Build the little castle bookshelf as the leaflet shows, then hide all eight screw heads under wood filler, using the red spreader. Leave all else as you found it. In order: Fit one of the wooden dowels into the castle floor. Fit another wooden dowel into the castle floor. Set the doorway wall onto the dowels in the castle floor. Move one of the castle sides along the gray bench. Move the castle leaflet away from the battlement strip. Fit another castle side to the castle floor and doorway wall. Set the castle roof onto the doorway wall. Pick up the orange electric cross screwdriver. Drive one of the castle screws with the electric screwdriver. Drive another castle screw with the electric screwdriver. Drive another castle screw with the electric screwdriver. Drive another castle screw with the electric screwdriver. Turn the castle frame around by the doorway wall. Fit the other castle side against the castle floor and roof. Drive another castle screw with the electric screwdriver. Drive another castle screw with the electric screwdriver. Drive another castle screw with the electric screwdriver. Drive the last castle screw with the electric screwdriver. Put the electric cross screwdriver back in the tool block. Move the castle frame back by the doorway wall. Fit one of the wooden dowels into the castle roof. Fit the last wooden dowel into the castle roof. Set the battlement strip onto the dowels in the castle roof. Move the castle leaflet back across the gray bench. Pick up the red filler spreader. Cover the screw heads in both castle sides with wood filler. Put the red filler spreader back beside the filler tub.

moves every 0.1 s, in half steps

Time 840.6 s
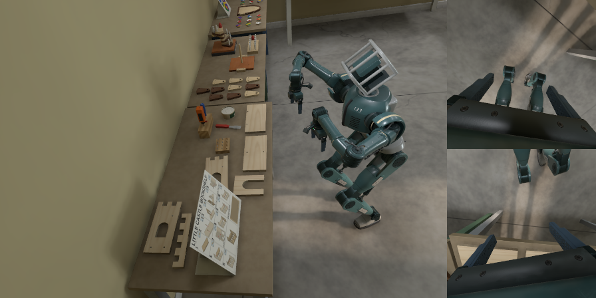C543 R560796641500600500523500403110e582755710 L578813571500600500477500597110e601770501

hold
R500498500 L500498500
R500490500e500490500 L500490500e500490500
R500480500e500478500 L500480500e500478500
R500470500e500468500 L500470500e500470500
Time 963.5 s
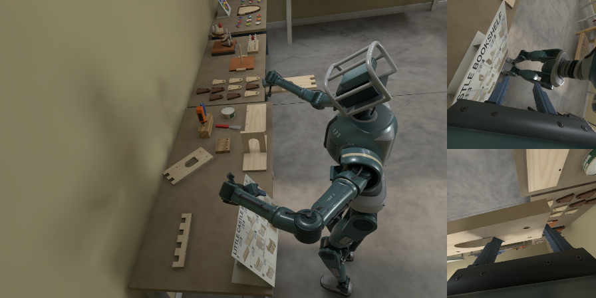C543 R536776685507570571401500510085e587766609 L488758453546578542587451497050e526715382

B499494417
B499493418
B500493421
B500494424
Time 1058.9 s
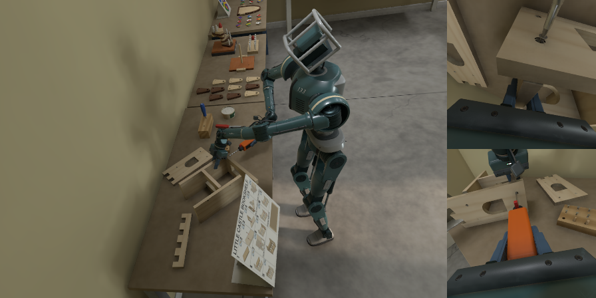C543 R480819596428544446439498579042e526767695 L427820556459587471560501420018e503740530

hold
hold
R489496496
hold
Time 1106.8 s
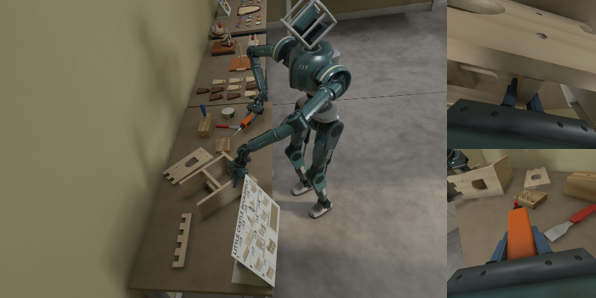C543 R482826658443544431422498563042e508749749 L455819517460587471559501420018e543737534

L505500505
hold
hold
R487490494499504494500
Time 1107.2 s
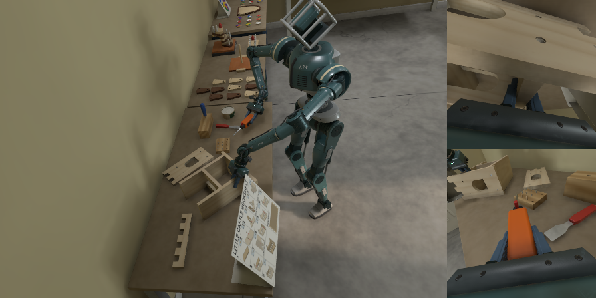C543 R482826658443545431423499563042e508749749 L455819518459587471559501420018e544736533

R472478489500510488500 L502498502
R450460478498520478500
R436446470497526470500
R429440463496528466500e464466482 L502498502
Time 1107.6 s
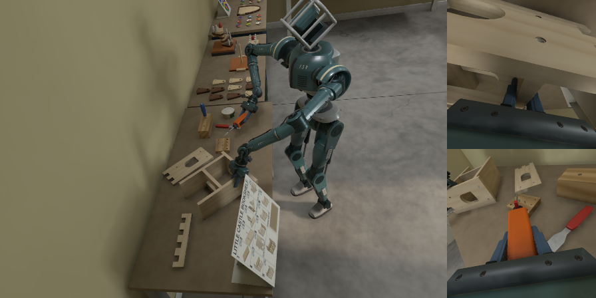C543 R470817653442554440434513574042e505745748 L455819518459587471559501420018e544736533

R429440463498528464500e456464469
R429442465498530464500e454460465
R430442467498532462500e455460461
R430442467497534460500
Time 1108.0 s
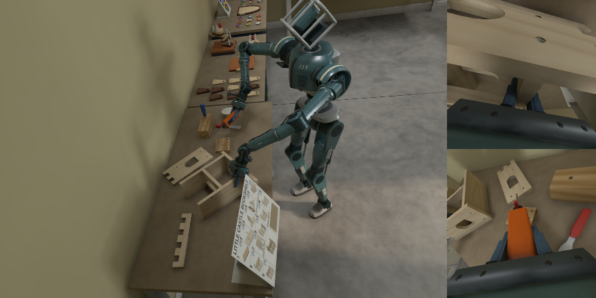C543 R455805645447569451459529586042e495737741 L456819518459587471560501420018e544736533

R431442465497536458500
R437446466497536456500
R444450469496536454500
R451456472497536456500
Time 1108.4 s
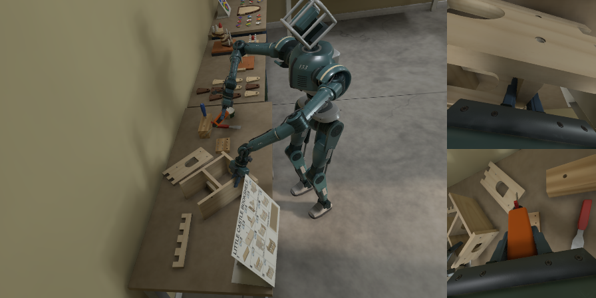C543 R441794638461584462494539592042e486728729 L456819518459587471560501420018e544736533

R457460471497536456500
R465466473497536456500
R472472476497536456500
R478478479497536456500
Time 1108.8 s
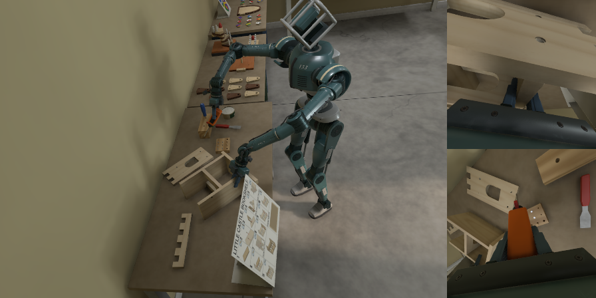C543 R433787632482593468532536588042e480725716 L456819518459586471560501420018e544736533

R483482481497538456500
R487488484497538456500
R491492485499536456500
R494494487499536456500e490506443 Le500498500
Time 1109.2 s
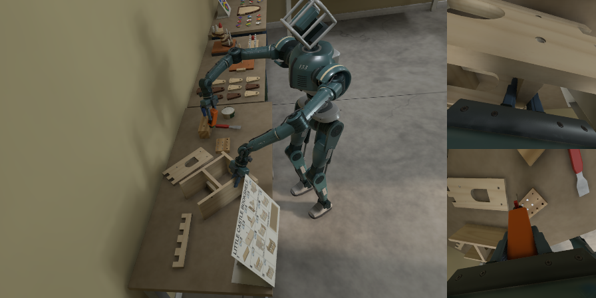C543 R431785629506595468564521574042e477727704 L456819518459586471560501420018e544736533

R498494486499536458500e491506445
R498496490498530464500e494510454
R499498492497522472500
R499498496499514484500
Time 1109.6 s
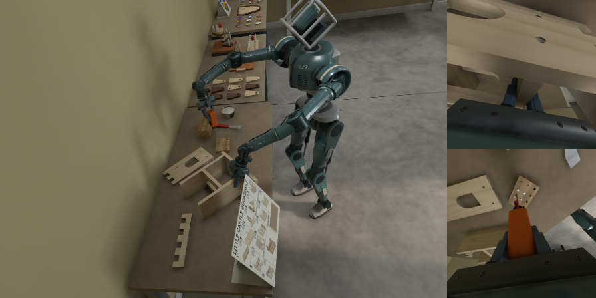C543 R430785626523590464581504559042e476729694 L456819518459586471560501420018e544736533

R502500500501506494500
R500496500500502498500
hold
R500498500
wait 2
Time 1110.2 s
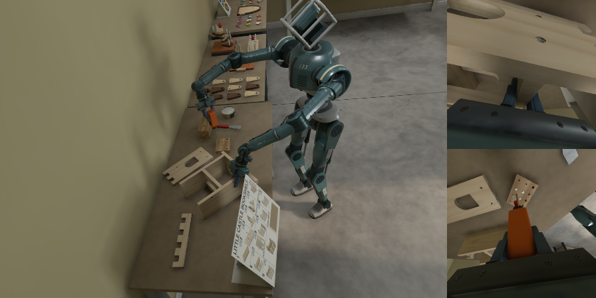C543 R430785626524590463582502558042e476729693 L456819518459586471560501420018e544736533

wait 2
R502508502
R502518502
R502526502
R502526500
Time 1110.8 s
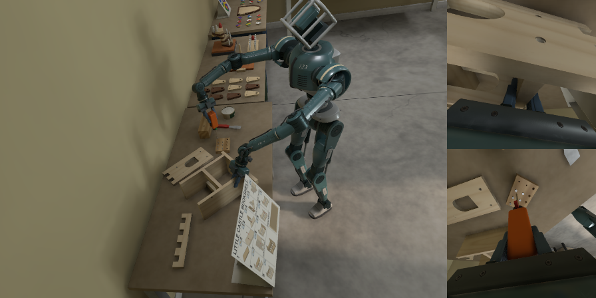C543 R431788626523590463582502558042e476731693 L456819518459586471560501420018e544736533

R502520500
R500510500
R500504502
hold
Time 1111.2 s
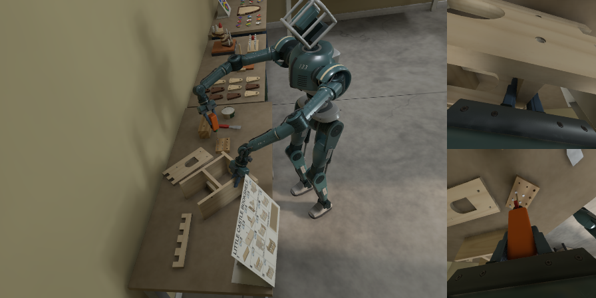C543 R431792626524590463582502558042e476733692 L456819518459586471560501420018e544736533

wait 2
R500498500
R500500498
R500504498
R500508500
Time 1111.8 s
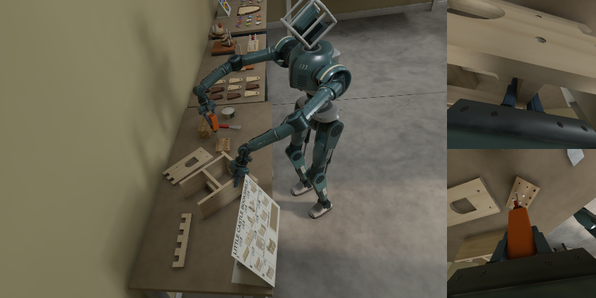C543 R431793626524590463582502558042e476733692 L456819518459586471560501420018e544736533

R500508502
R500506502
hold
hold
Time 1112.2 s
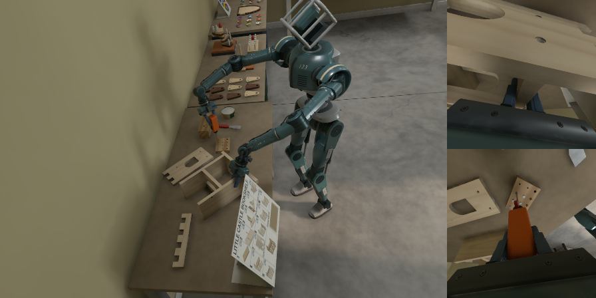C543 R431794626523590463582502558042e476734692 L456819518459586471559501420018e544736533

R502502500
hold
hold
hold
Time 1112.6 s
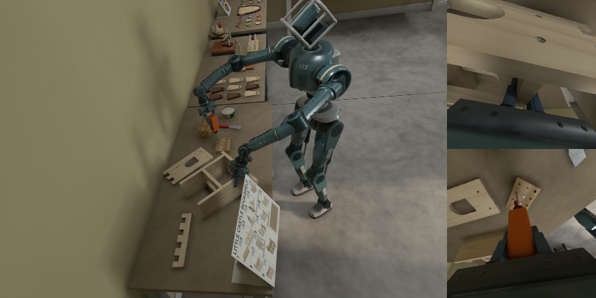C543 R431794626523590463582502558042e476734692 L456819518459586471559501420018e544736533

R500492500
R500480500
R500464500
R500454500
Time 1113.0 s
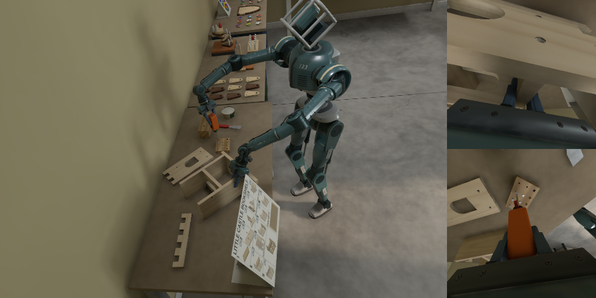C543 R431791626523590464582502558042e476732692 L456819518459586471560501420018e544736533

R500460500
R500472500e498480502
R500484500
hold
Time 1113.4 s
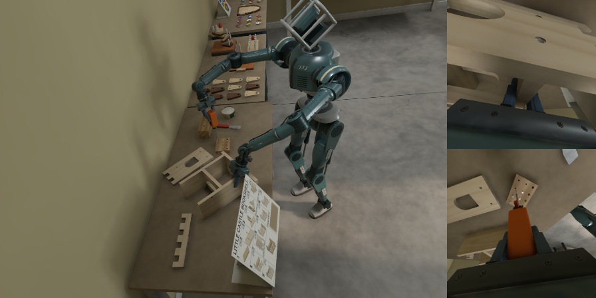C543 R431785626523590463582502558042e476729693 L456819518459586471560501420018e544736532

hold
hold
R502486502
R502472502500498502500
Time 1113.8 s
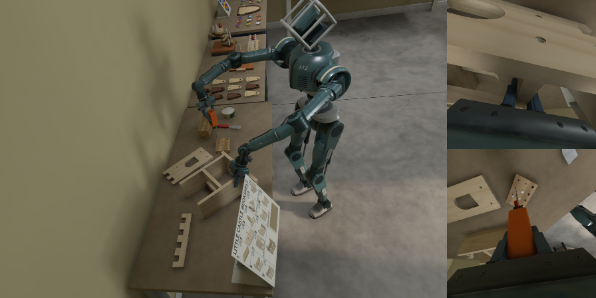C543 R431784626524590463582502558042e476728693 L456819518459586471560501420018e544736533

R507468507502490512500
R512472512504484522500
R519476515505480528500
R522480512505480528500
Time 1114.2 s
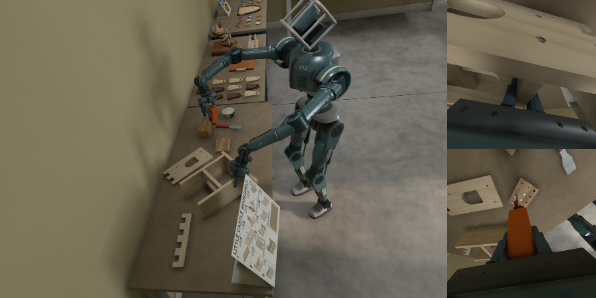C543 R433778628514594468574511566042e477724701 L456819518459586471559501420018e544736533

R529484505505480528500
R534488498505478530500
R543494491505478530500
R550502483505478528500e505482517
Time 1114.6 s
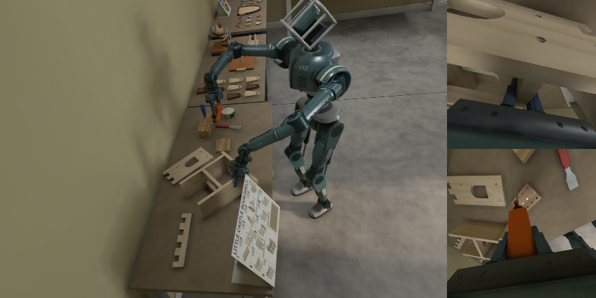C543 R441776628498596473559523577042e478720708 L456819518459586471560501420018e544736533

R560510473505478528500e503480508
R567516466505478530500
R574520457505480530500
R575524453505480528500
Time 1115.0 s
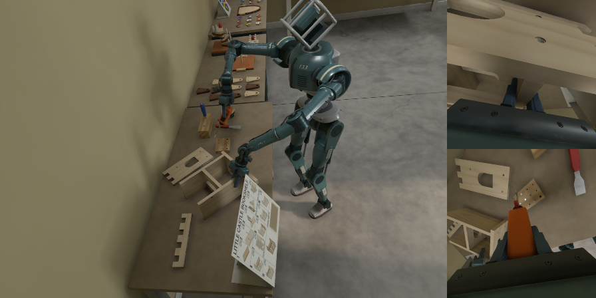C543 R455780621481595475540531586042e478717707 L456819518459586471560501420018e544736533

R576528448504480526500
R578532446504482524500
R578534444504482524500
R579536442504482524500e495508414
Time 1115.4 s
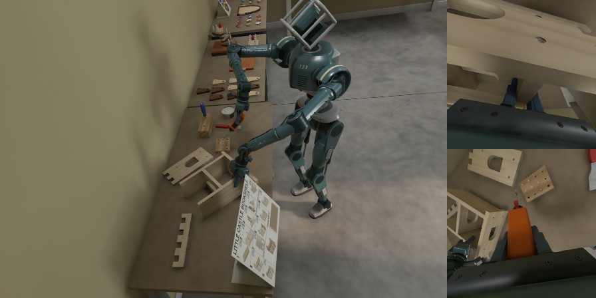C543 R472787609467591475522533592042e477718694 L456819518459586471560501420018e544736533

R577536442504484524500e502510402
R577536440504484524500e509520395
R577538438504482524500e518522389
R573538439502482524500
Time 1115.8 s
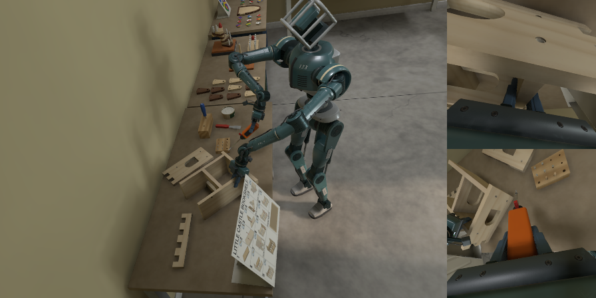C543 R488796596455585473504532595042e478722672 L456819518459586471560501420018e544736533

R571538439502482524500
R571540439504482526500
R567540440505480528500
R563538441505478530500e560548411
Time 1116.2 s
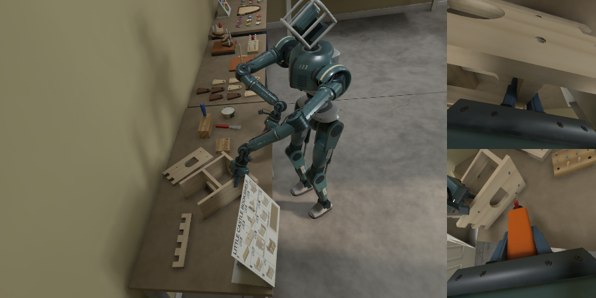C543 R503805583444576468485528595042e488729649 L456819518459586471560501420018e544736533

R555534444505478530500e557564431
R548532449505480530500e554574450
R537528457505480530500e547570468
R528524463505478530500e541562479
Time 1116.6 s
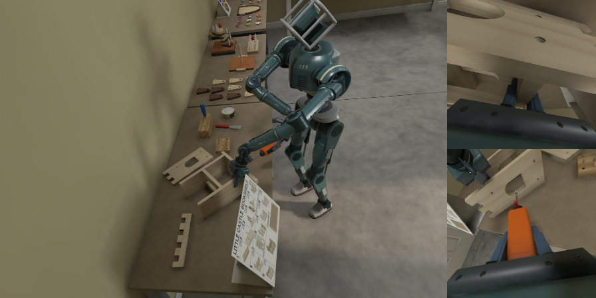C543 R513812572433564462465519592042e500744637 L456819518459586471559501420018e544736533

R517520469505478530500e533552488
R512518474503478530500e528550495
R507514479503478528500e520540501
R503512481504480526500e518532501
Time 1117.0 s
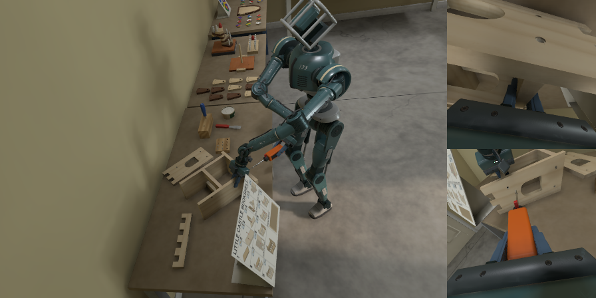C543 R516817566428550452448506585042e506754636 L456819518459586471559501420018e544736533

R500506488503486520500e512520500
R501504494502492514500e507516503
hold
hold
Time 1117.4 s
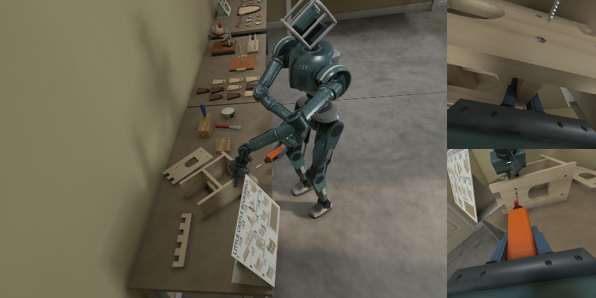C543 R516818564427544448441498581042e508758636 L456819518459586471559501420018e544736533

hold
R495498497
R491498493500500500500e495510509
R488498492e494514513
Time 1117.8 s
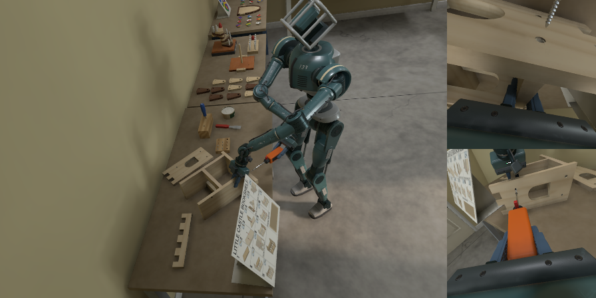C543 R515818563427544448441498581042e508758637 L456819518459586471559501420018e544736533

R491500493500500500500e498512511
R495498497
R500498500500500500500
hold
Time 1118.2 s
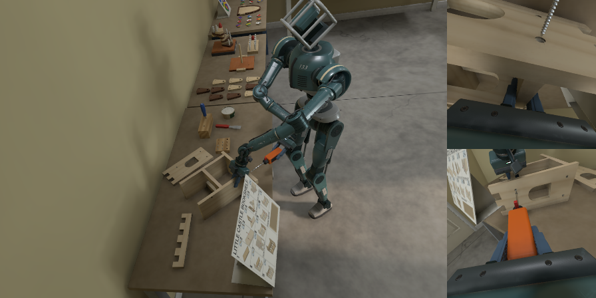C543 R514818562427545448441498581042e507760638 L456819518459586471559501420018e544736533

R500498500
hold
R498498498e499506504
Re499512508
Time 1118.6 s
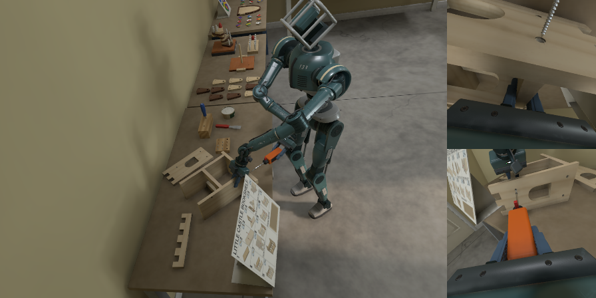C543 R513818562427545448441498581042e507760638 L456819518459586471559501420018e544736533

R493500497
R493498493e499510508
R493498493e500514510
R495500497e500514510
